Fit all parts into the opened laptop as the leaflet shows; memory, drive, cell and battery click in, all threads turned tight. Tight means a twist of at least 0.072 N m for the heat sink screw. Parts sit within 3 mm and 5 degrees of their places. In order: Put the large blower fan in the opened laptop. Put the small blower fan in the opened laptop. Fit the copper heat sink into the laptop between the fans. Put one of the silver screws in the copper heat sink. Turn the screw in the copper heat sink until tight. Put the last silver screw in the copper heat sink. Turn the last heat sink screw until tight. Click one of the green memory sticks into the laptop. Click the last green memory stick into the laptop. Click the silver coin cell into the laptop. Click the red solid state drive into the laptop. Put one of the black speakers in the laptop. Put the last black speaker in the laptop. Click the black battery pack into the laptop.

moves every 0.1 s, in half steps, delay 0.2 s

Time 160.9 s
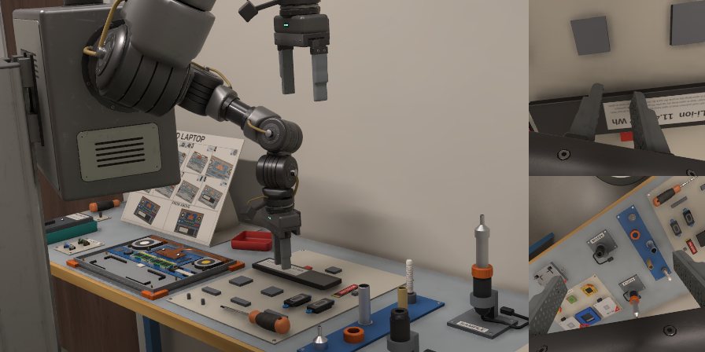C513 R512542580500600500461500592110e507440522 L501651680500600500459500591029e456552712

L609500461500466500500e581502416
L607502464501466498500e578500409
L597508466501468498500
L568518477501478498500
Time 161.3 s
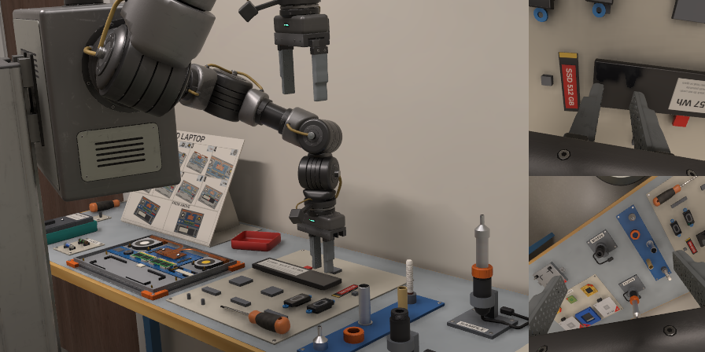C513 R512542580500600500461500592110e507440522 L523651671499600500437500578029e473554696

L539528489501488498500
L516524499
hold
hold
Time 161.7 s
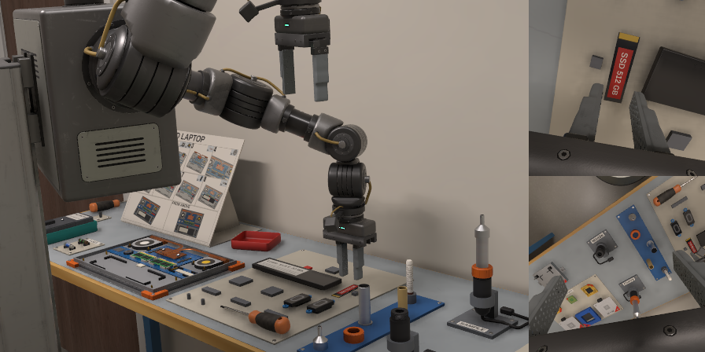C513 R512542580500600500461500592110e507440522 L536655667499600500427499569029e484556679

hold
hold
L498512499
L497524498
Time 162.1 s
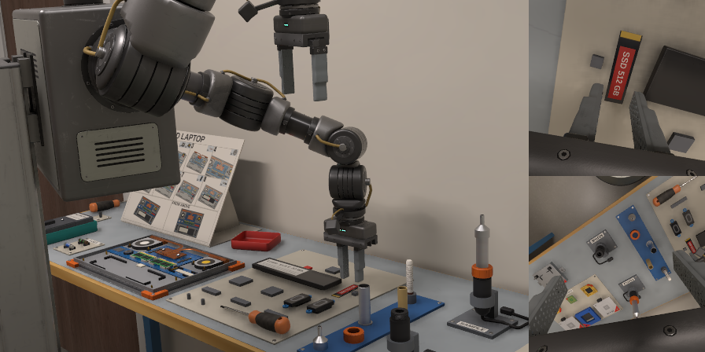C513 R512542580500600500461500592110e507440522 L536655667500600500427500569029e484557678

L495530496497502500500
L497524498
L497514500
hold
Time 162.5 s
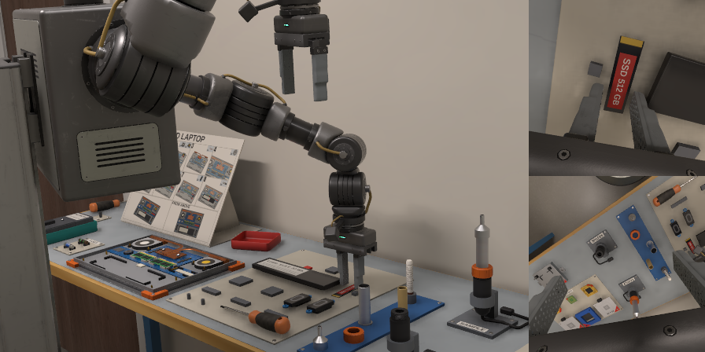C513 R512542580500600500461500592110e507440522 L536660667500600499428500569029e484559676

hold
L500500500501500498471
hold
hold
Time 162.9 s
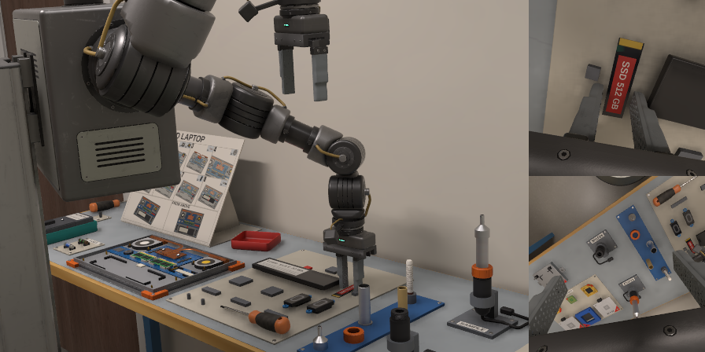C513 R512542580500600500461500592110e507440522 L535661667500600499428501569029e484560675

hold
hold
L503498502
L505496506
L510496510
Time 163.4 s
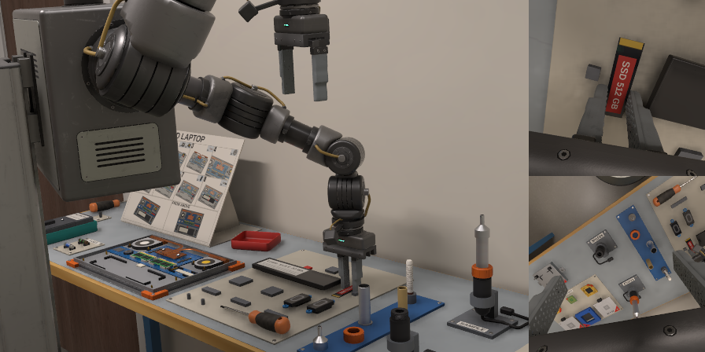C513 R512542580500600500461500592110e507440522 L535661667501600500428501569021e484560676

L513498513
L514502511
L509502507500500500510
L505502504500500500508
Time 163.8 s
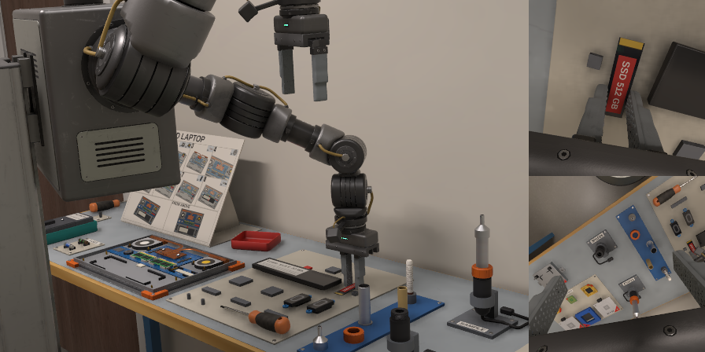C513 R512542580500600500461500592110e507440522 L538660669501600500428501569021e485560674

hold
hold
L498500499
L494502495
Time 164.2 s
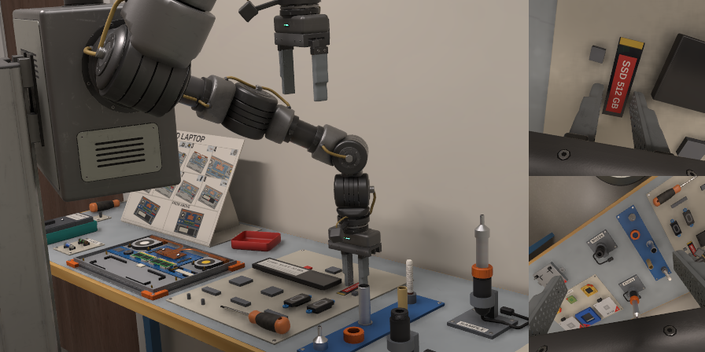C513 R512542580500600500461500592110e507440522 L539661670500600500428501569029e486560671

L489502489
L485500486
L487500485
L489500491
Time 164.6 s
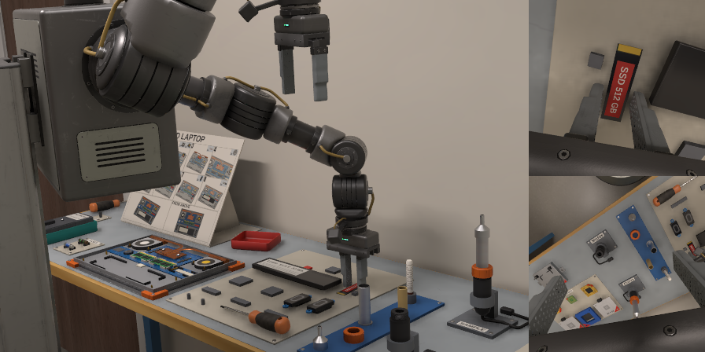C513 R512542580500600500461500592110e507440522 L537661668501600500428501569029e485560673

hold
hold
hold
L500500500500500500471
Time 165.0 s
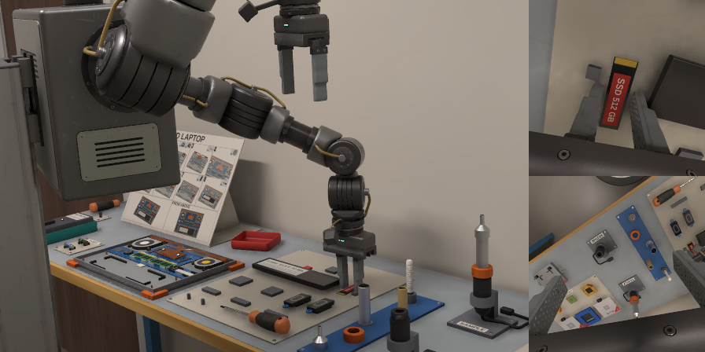C513 R512542580500600500461500592110e507440522 L536661667501600500428501569029e484561676

hold
hold
hold
L500488500
L500466500
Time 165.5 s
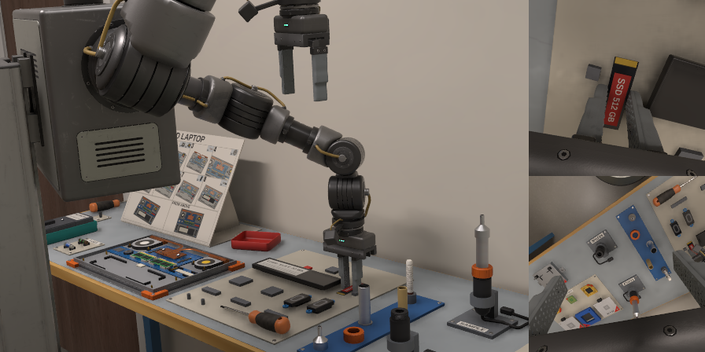C513 R512542580500600500461500592110e507440522 L536661667501600500428501569021e484561676

L502450501
L500448500
L500462500
L498480499
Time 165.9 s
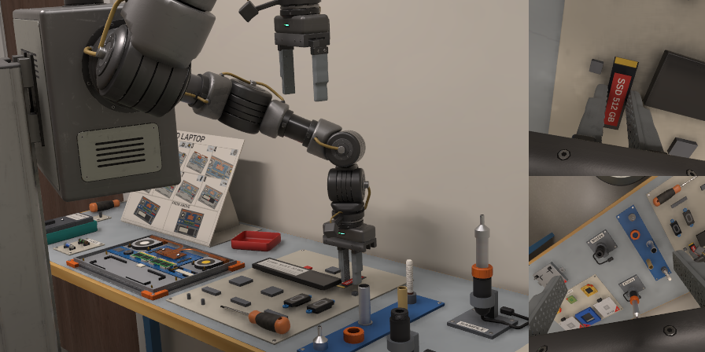C513 R512542580500600500461500592110e507440522 L536656667501600500428501569021e483558679

hold
hold
hold
L484500505500508500500e495494516
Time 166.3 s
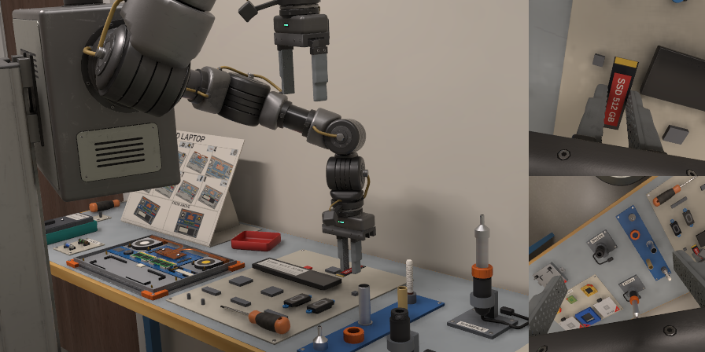C513 R512542580500600500461500592110e507440522 L536651666501600500428501569021e483555682

L465500513500518500500
L440500525500528500500
L427500529499534502500
L419500533499538502500
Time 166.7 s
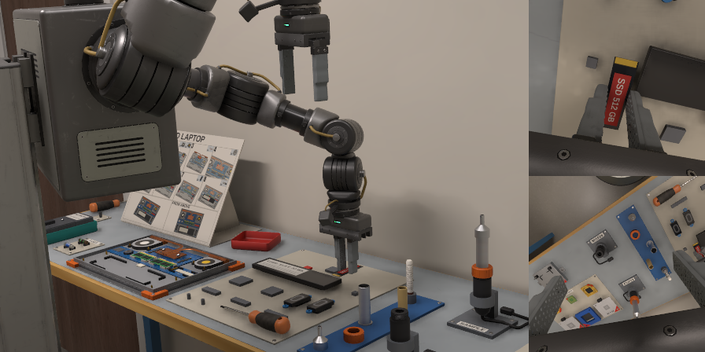C513 R512542580500600500461500592110e507440522 L533651668500600500432500573021e481554685

L417500532499540502500
L415500531500540500500
L415500531500540500500e441486560
L417500532500542500500e442482556
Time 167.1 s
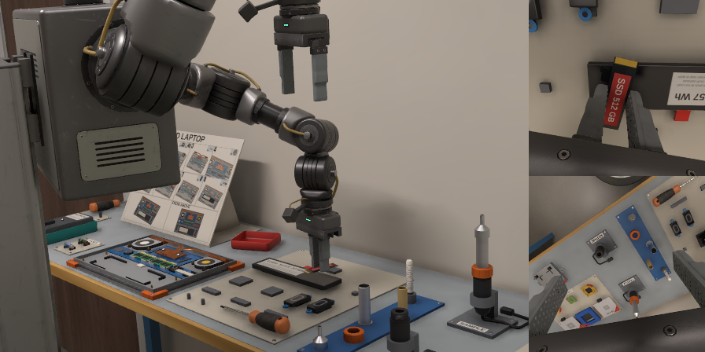C513 R512542580500600500461500592110e507440522 L517651674500600500452500588021e470553699

L417500532500540500500
L417500532499540502500
L414500532499540502500
L417500532500542500500
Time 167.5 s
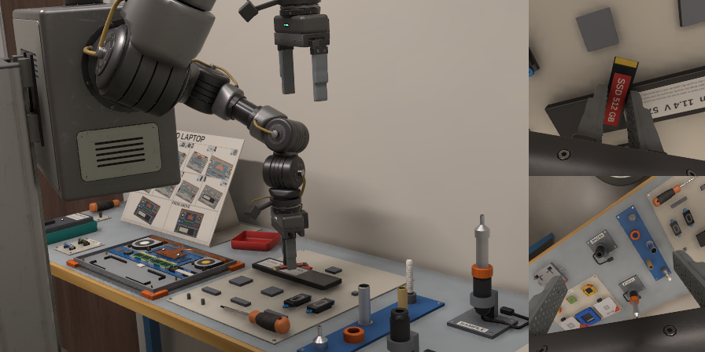C513 R512542580500600500461500592110e507440522 L501651680501600500479500598021e458550711

L414500532500540500500
L415500531500540500500
L417500532500540500500
L417500532500540500500
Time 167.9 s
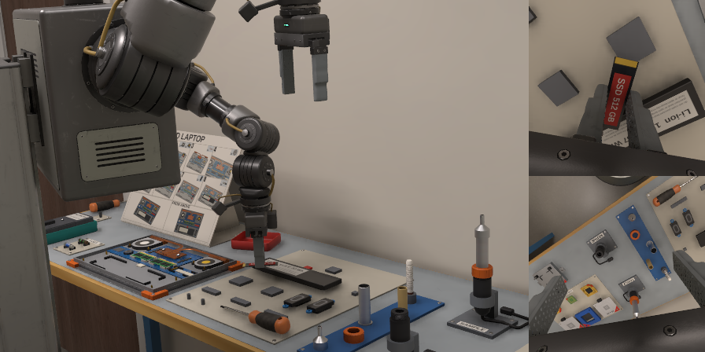C513 R512542580500600500461500592110e507440522 L484651686500600499507501600021e444548719

L417500532500540500500e429480526
L417500532499540502500
L417498532500540500500
L417498532500540500500
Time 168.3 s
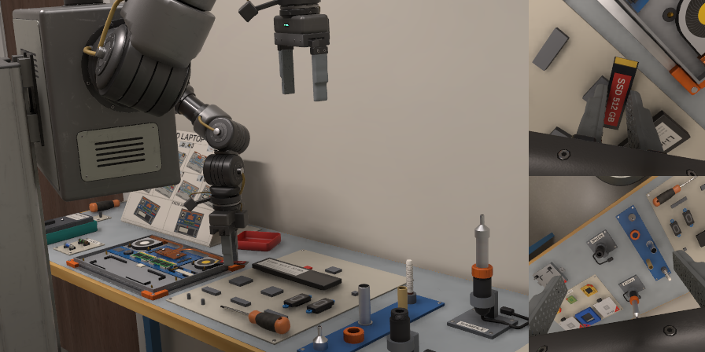C513 R512542580500600500461500592110e507440522 L467651693500600499534501594021e429545726

L418500530500540500500
L425504528500540500500
L434508527500536500500
L451520520500526500500
